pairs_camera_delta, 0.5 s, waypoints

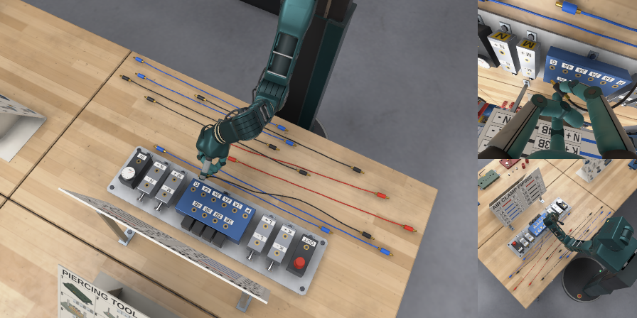R -101 39 1201, -30 71 63, 74 59 -32, 21, tips 0 29 106, 12 7 153, -12 7 153. Base. Camera 1233, 2 -44 -90

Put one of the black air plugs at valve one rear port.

position x=+35 y=+80 z=-50 rotation rx=-26.3 ry=+27.2 rz=-1.9 grip=-15 thumb thumb_x=+0 thumb_y=+0 thumb_z=+0 index index_x=-14 index_y=-8 index_z=-8 middle middle_x=+15 middle_y=-9 middle_z=-8 | base forward=+0 left=+0 turn_left=+0.0
